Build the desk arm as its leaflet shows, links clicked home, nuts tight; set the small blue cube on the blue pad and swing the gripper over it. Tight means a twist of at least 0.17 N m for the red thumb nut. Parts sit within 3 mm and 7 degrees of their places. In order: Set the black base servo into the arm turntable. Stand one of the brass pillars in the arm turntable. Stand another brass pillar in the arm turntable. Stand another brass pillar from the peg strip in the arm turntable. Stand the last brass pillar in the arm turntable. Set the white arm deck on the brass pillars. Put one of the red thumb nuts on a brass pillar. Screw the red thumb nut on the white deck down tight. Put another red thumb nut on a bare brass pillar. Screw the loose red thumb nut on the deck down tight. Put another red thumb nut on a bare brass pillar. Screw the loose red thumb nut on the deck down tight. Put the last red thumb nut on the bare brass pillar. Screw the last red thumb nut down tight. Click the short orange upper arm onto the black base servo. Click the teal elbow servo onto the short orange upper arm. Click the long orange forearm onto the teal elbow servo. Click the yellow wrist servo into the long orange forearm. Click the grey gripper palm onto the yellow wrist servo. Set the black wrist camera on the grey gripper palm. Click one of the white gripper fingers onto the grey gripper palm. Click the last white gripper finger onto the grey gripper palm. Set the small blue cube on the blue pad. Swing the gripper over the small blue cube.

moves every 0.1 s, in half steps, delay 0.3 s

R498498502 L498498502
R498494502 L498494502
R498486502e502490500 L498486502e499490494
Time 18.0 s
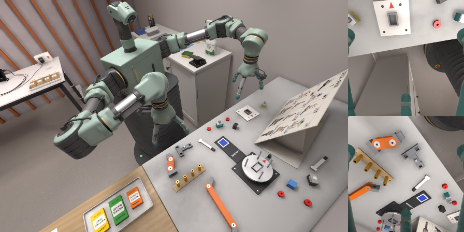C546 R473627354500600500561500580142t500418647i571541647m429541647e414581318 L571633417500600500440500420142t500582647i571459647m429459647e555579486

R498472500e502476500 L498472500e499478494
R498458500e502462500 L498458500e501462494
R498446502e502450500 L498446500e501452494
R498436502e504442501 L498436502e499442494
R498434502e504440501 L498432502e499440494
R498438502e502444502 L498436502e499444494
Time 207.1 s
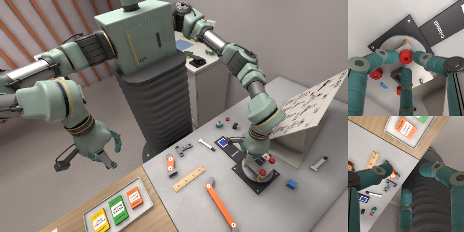C546 R434600311500600500444500583044t500470646i526515646m474515646e364542322 L552646328500600500452500588024t500520646i517490646m483491646e555586399

L499494504498454500500t500495500i491505500m509505500
L499494504498412502500t500497500i495503500m502501500
L499494504500380502500t500491496i489507494m511506494
L501494504500368502500t500497500i497502500m503502500
L501496504500364500500t500497501i498501501
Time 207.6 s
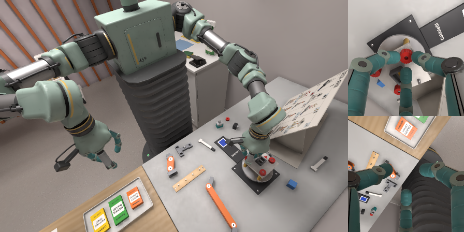C546 R434600311500600500444500583044t500470646i526515646m474515646e364542322 L552646328500600500434500575015t500517647i513493647m487493647e555585399

L501498504500364500500t500499502
L499498504500364500500t500491496i489506494m511506494
L499500504500372500500t500481488i476514482m524514482
L499508504500410500500t500501501i502499501m498499501
L501512504498460500500
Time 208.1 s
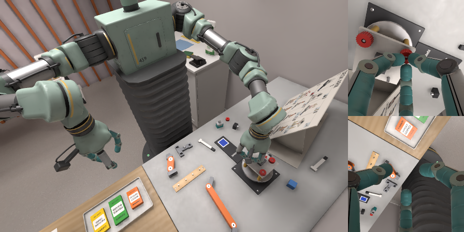C546 R434600311500600500444500583044t500470646i526515646m474515646e364542322 L552646328500600500401500485002t500510646i507496645m492496646e556584399

L501512504498534500500m497497502
L501506504500594500500
L501506504500634500500t500502501i502499501m499498501
L501506504500650500500
L501508504500652498500t500503502i503499502m499498502
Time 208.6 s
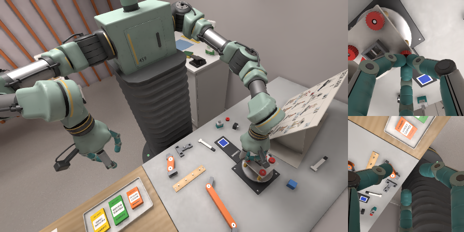C546 R434600311500600500444500583044t500470646i526515646m474515646e364542322 L552647328500600499405500468002t500509646i508495646m492496646e556584399

L501508506500654498500m499497502
L501508506500652498500
L501508506500652498500t500503501i503498501
L501508506500652498500m498496501
L503508506500652498500t500504502i504498502m498496502
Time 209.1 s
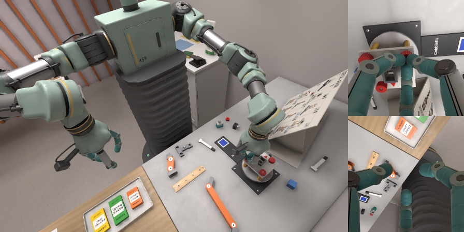C546 R434600311500600500444500583044t500470646i526515646m474515646e364542322 L551647328500600499429501571003t500509646i508495646m491496646e555586399

L503508504502654498500m498495502
L503508504502654498500
L503508504500652498500m497496502
L503508506500652500500
L501510506500652500500i502497501
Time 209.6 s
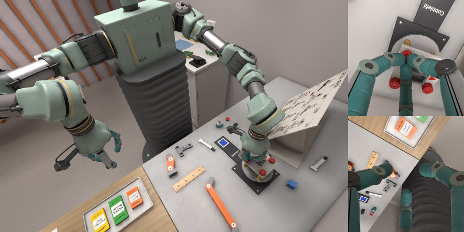C546 R434600311500600500444500583044t500470646i526515646m474515646e364542322 L551647328500600499533501594004t500510646i510496647m492494647e554587399

L501510506500652498500i502497501m497498501
L501510506500652498500t500499499m496498501
L501508506500652498500t500498499
L501508504500654498500t500498499m496498502
L501508504500654498500i502500502
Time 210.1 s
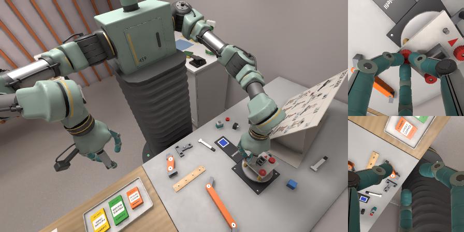C546 R434600311500600500444500583044t500470646i526515646m474515646e364542322 L552647328500600499599501512007t500513648i510494646m491494646e554588399

L501508504500652498500m497499502
L501508504500652498500i502501502
L501510504500652500500
L501510504500652500500i503502502
L501510506500652500500m497500502
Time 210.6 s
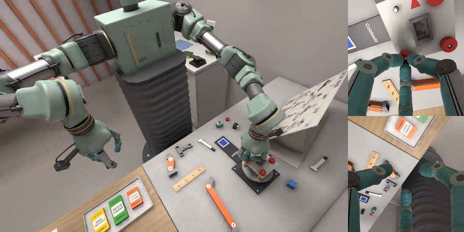C546 R434600311500600500444500583044t500470646i526515646m474515646e364542322 L552647328500600499554499416007t500511647i509492647m490493647e553589399

L499510506500644498500i504503502
L499510504500604500500i504503501m498500501
L499510504500556500500
Li505503501
Lm499500501
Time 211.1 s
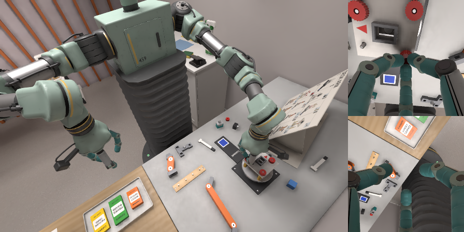C546 R434600311500600500444500583044t500470646i526515646m474515646e364542322 L552647328500600500454500411006t500511647i508493647m490494647e552589399

hold
L501508504
L501502504
L501494504498492502500
L501492504498452500500m499500501
L499490504500404500500
L499492506500368500500i499499500m501500500
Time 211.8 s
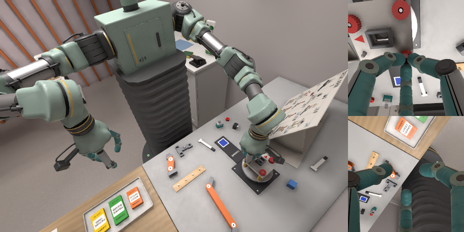C546 R434600311500600500444500583044t500470646i526515646m474515646e364542322 L552647328500600500448500415006t500511647i510496647m490494647e552589399

L499492504500354502500i497498499m502500499
L499496504500350502500
L498496502500350502500
L498498502500350500500
L501496504500350500500
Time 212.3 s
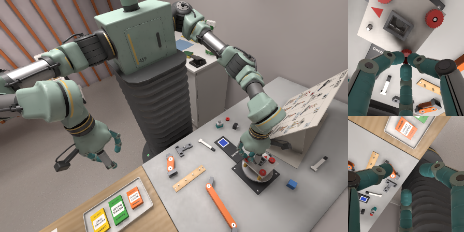C546 R434600311500600500444500583044t500470646i526515646m474515646e364542322 L552646328500600500533500406006t500511647i510495647m491494647e553589399

L501496504500350500500
L501496504500350502500
L501498504500350502500
L501498504500350502500
L501496504500350500500
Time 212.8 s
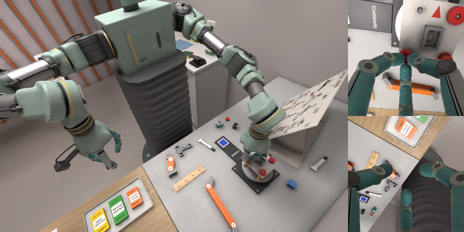C546 R434600311500600500444500583044t500470646i526515646m474515646e364542322 L552646328500600499599500489006t500511647i510494647m491494647e554588399

L501496504500350500500
L499496504500350502500
L499498504500350502500
L501496504500350502500
L501496504500350500500
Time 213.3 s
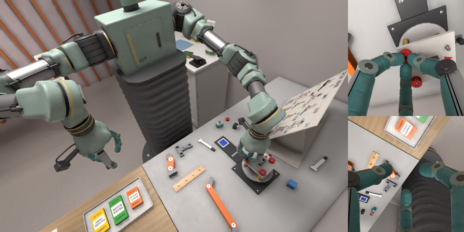C546 R434600311500600500444500583044t500470646i526515646m474515646e364542322 L552646328500600499553500585006t500511647i510494647m491494647e555586399

L501496504500350500500
L499498504500350502500
L501498504500350502500
L501496504500350502500
L501496504500350500500
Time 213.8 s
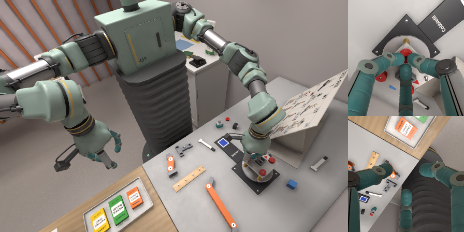C546 R434600311500600500444500583044t500470646i526515646m474515646e364542322 L552646328500600500447500585006t500511647i510494647m491494647e556585399

L501496504500350500500
L498498502500350500500
L499502504500358502500e501486494
L499508504498400500500
L501514504498456500500
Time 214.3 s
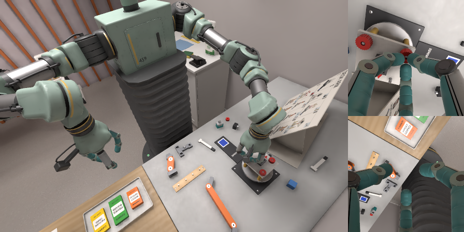C546 R434600311500600500444500583044t500470646i526515646m474515646e364542322 L552646328500600500401500489006t500511647i510494647m491494647e557582399

L500510502500534500500
L501510504500594500500
L499510504500634500500
L499508504500648500500
L499508504500652500500m500499501
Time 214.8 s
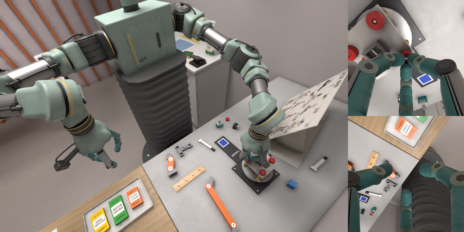C546 R434600311500600500444500583044t500470646i526515646m474515646e364542322 L552647328500600499405500469005t500511647i509494646m491495646e557582399

L499508504500652500500m500498501
L499508504500654500500
L499508504500654498500
L499508504500654498500m499497502
L499508506500652498500i502500502m499496502
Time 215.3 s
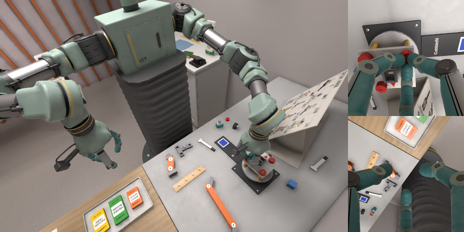C546 R434600311500600500444500583044t500470646i526515646m474515646e364542322 L552647328500600499429500570004t500511647i508495646m491496646e556584399

L499508506502652500500
L499508506502652500500m499495502
L501510506502652500500
L501510506500654498500
L501510506500654498500i503499502
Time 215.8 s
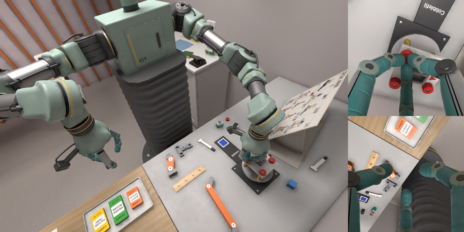C546 R434600311500600500444500583044t500470646i526515646m474515646e364542322 L551647327500600499532501595004t500511647i508495646m491496646e555586399

L503510506500654498500m498496502
L503510506500652498500m497496502
L503510506500652498500i503499501
L501510506500652498500
L501510506500652498500m496498501
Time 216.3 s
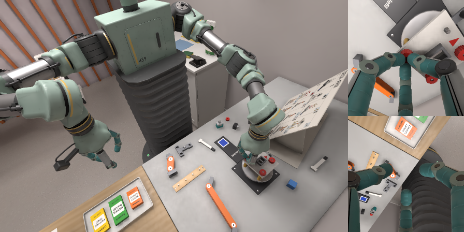C546 R434600311500600500444500583044t500470646i526515646m474515646e364542322 L551647328499600499599501512005t500511647i509494647m492494647e554587399

L501510506500652498500i503501501
L501510506500652498500
L501510506500654498500i503502502m496499502
L501510504500654498500m496500502
L501510504500654498500i504503502
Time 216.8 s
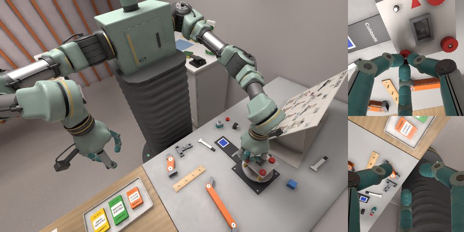C546 R434600311500600500444500583044t500470646i526515646m474515646e364542322 L551647328500600499554500416006t500511647i509493646m491493646e553588399

L501510504500644500500m496500502
L501510504500602500500m496501502
L501510504500554500500i505503502
hold
Li505502502
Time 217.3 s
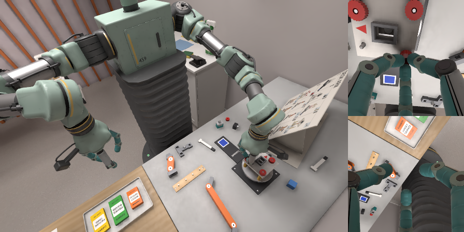C546 R434600311500600500444500583044t500470646i526515646m474515646e364542322 L552647328500600500454500411005t500511647i508494646m490494646e553589399

Li506502502
L499508504
L499502504i506501502
L499496504500494500500m497501502
L501492504500452502500
L501492504500404502500
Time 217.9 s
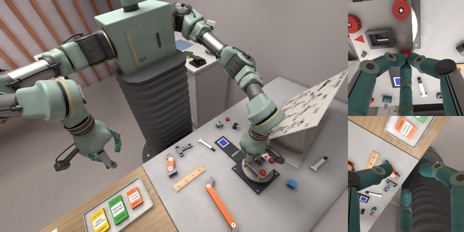C546 R434600311500600500444500583044t500470646i526515646m474515646e364542322 L552647328500600500448500415005t500511647i509496647m490494647e553589399

L501492504500368500500i503499501m499500501
L499494504500354500500i498498499m502500499
L499494504500352500500i496498499
L499496504500350500500
L501498504500350500500i498500499m502500499
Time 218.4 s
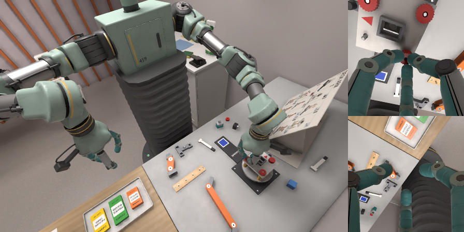C546 R434600311500600500444500583044t500470646i526515646m474515646e364542322 L552646328500600500511500401009t500511647i513496648m488495648e554588399

L501498504500350500500i499500499m501500499
L501498504500350502500e503484495
L499496504500350502500
L501496504500350502500
L501496504500350500500
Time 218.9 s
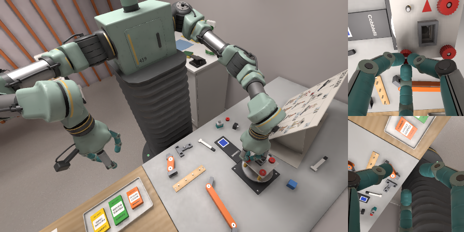C546 R434600311500600500444500583044t500470646i526515646m474515646e364542322 L552646328500600500594500467006t500511647i510495647m491495647e555587399

L501498504500350500500
L499498504500350500500
L501496504500350502500
L501496504500350502500
L501496504500350502500
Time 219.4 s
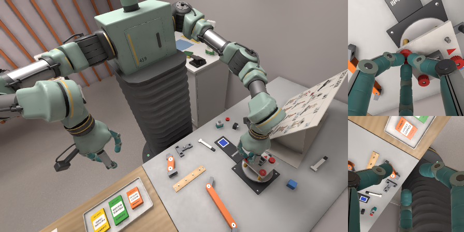C546 R434600311500600500444500583044t500470646i526515646m474515646e364542322 L552646328500600500571500571006t500511647i510494646m491495646e556584399

L499496504500350500500
L499498504500350500500
L498498502500350500500
L500498502500350502500
L500496502500350502500
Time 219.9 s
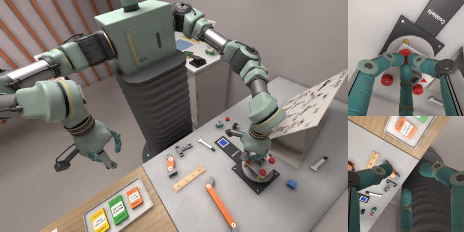C546 R434600311500600500444500583044t500470646i526515646m474515646e364542322 L552646328500600500467500594006t500511647i510494646m491495646e557582399

L501496504500350500500
L501496504500350500500
L501498504500350500500
L501502504498358500500
L501508504500400500500
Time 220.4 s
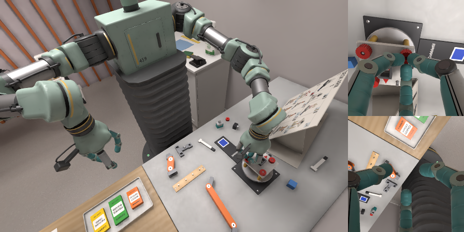C546 R434600311500600500444500583044t500470646i526515646m474515646e364542322 L552646328500600500401500511006t500511647i510494646m491495646e558580398

L499514504500456500500
L499510504500534500500
L499510504500594500500
L499510504500634500500
L499508504500648500500m500498501
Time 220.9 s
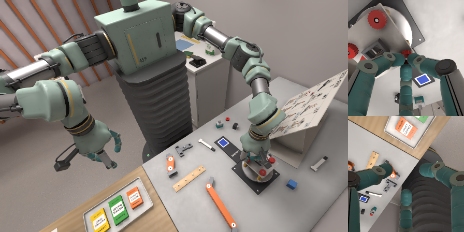C546 R434600311500600500444500583044t500470646i526515646m474515646e364542322 L552647328500600499411500454005t500511647i509494646m491495646e558579398

L499508504500652500500i501501501
L499508504500654500500
L499508504500654500500m500497502
L499508506500654500500i501501502
L499510506502652500500m500496502
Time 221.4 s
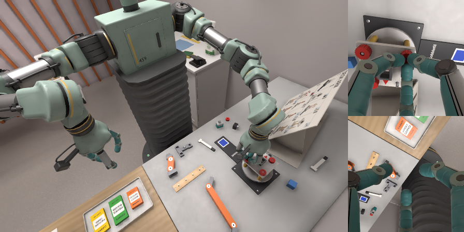C546 R434600311500600500444500583044t500470646i526515646m474515646e364542322 L552647328500600499415501553005t500511647i509494646m491497646e557582399

L499510506502652498500i502501502m499495502
L499510506502652498500
L501510508500654498500
L501510508500654500500i503500501
L503510508500652500500m498496501
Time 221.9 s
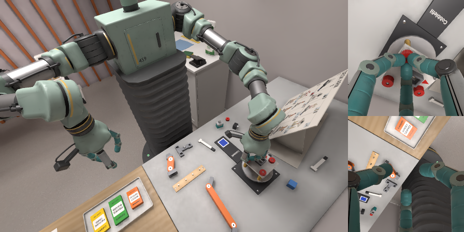C546 R434600311500600500444500583044t500470646i526515646m474515646e364542322 L551647327500600499510501599004t500511647i508495647m492495647e556584399

L503510506502652498500
L503510506501652496500i503500501m497496501
L503510506499652496500m496497502
L503510506500652498500m496498502
L503510506500654498500m496499502
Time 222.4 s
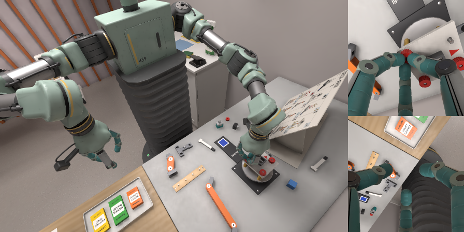C546 R434600311500600500444500583044t500470646i526515646m474515646e364542322 L551647327499600499594501534006t500511647i509494646m492493646e555586399

L503510506500654498500
L503510506500654498500m496500502
L503510506500652498500i503503502m496500502
L501510506500652498500m496500502
L501510506500652498500m496500502
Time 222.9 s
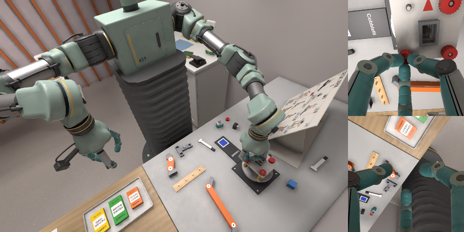C546 R434600311500600500444500583044t500470646i526515646m474515646e364542322 L551647328499600499571500430006t500511647i509493646m492493646e554587399

L501512504500652498500
L501512504500644500500i505503502
L501512504500604500500
L501512504500556500500
Li506502502m497500502
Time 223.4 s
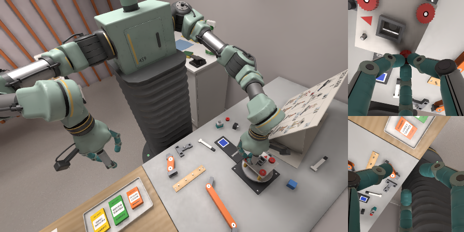C546 R434600311500600500444500583044t500470646i526515646m474515646e364542322 L552647328500600499469499405005t500511647i508494647m490494647e553588399

hold
Li507502502
hold
L501510504
L501504504i507500502
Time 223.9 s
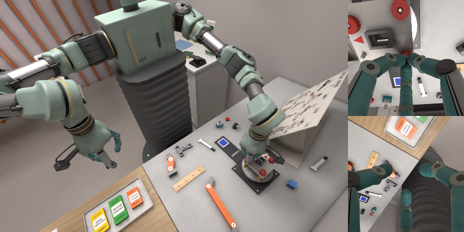C546 R434600311500600500444500583044t500470646i526515646m474515646e364542322 L552647328500600500447500415005t500511647i508496647m490495647e553588399

L501496504500494500500m497499502
L501494504500452500500
L499492504500404500500i505498501e506486499
L499494506500368500500i499498500m498499501e504488499
L499494506500354500500i496499499m499500500
L499496506498350502500i495499499m502500499
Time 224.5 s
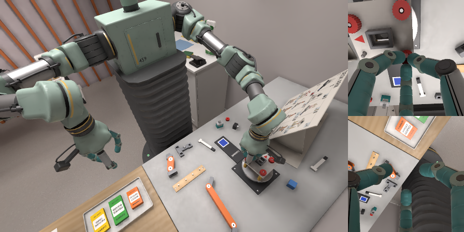C546 R434600310500600500444500583044t500470646i526515646m474515646e364542322 L552647328500600500460500408009t500511647i514496648m490494648e554588399

L499496504498350502500
L500496502500350502500i498500499m502501499
L500496502500350502500
L500496502500350500500
L501498504500350500500
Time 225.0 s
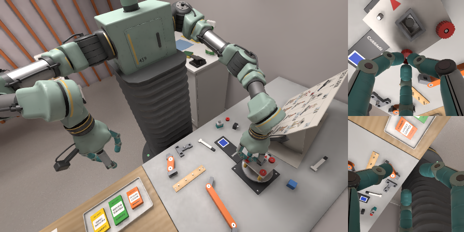C546 R434600311500600500444500583044t500470646i526515646m474515646e364542322 L552647328499600499562500422007t500511647i510494647m490494647e555586399

L501496504502350502500
L501498504500350502500
L499496504500350502500
L499498504500350500500
L499496504500350502500
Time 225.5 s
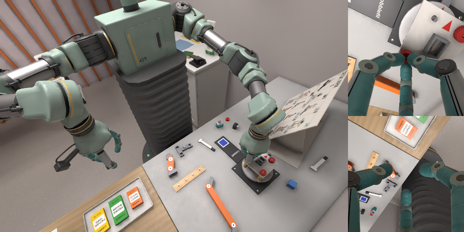C546 R434600311500600500444500583044t500470646i526515646m474515646e364542322 L552647328500600500597500522006t500511647i509495647m490495647e556585399

L501496504500350502500
L501496504500350502500
L501498504500350502500e501484492
L499498504500350502500
L501496504500350500500
